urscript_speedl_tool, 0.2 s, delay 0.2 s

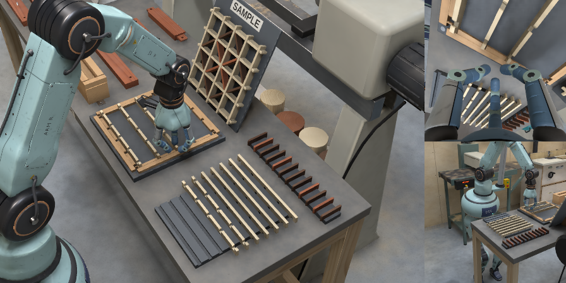R -106 1022 1000, -1 100 -2, 84 2 54, 20, tips 0 -18 147, 16 9 146, -16 9 147. Base. Camera 1092, 0 71 70, 100 1 0

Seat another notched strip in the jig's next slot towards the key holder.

speedl(in_tool([-0.242, -0.032, 0.008, -0.01, 0.04, 0.00]), a=5)
rq_move(218)
set_thumb([0.000, 0.000, 0.000])
set_index([0.000, 0.000, 0.000])
set_middle([0.000, 0.000, 0.000])
set_base([0.000, 0.000, 0.00])
